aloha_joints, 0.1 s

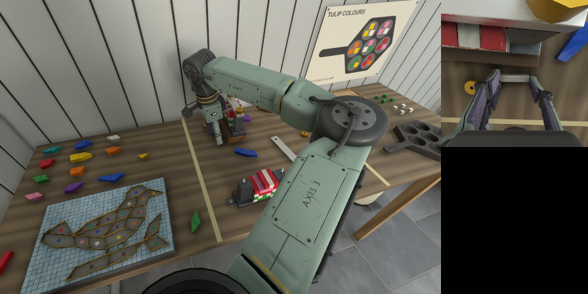R joints 63 105 -89 97 -83 93 -59, 735 -166 24, 1 -16 -99, -100 -3 0, 49. Torso joints 613. Base. Camera 233 -24 485, 67 -21 -71, -30 -95 0
[1.108, 1.832, -1.561, 1.686, -1.447, 1.632, -1.031, 0.41, 0.613, 0.000, 0.000, 0.000]

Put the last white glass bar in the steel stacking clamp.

[1.108, 1.833, -1.559, 1.685, -1.446, 1.633, -1.032, 0.36, 0.613, 0.000, 0.000, 0.000]
